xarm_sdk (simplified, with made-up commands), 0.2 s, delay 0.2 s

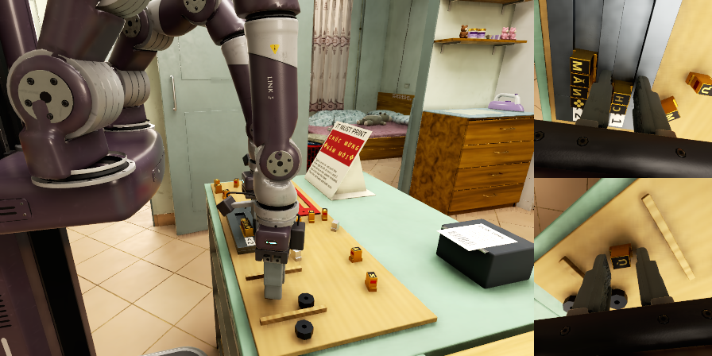R 329 -247 36, -1 0 -100, 42 91 0, 31. L 365 -37 44, -1 1 -100, 100 1 -1, 27. Base. Camera 204 -662 375, 25 91 -32, 97 -26 0
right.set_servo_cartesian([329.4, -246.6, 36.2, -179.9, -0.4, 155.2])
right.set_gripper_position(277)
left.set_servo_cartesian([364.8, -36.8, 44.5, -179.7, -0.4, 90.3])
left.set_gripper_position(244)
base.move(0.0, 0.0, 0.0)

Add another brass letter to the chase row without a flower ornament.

right.set_servo_cartesian([329.4, -246.9, 43.2, -179.8, -0.4, 155.1])
right.set_gripper_position(1)
left.set_servo_cartesian([365.2, -36.1, 50.7, -179.6, -0.5, 90.3])
left.set_gripper_position(290)
base.move(0.1, 0.0, 0.0)
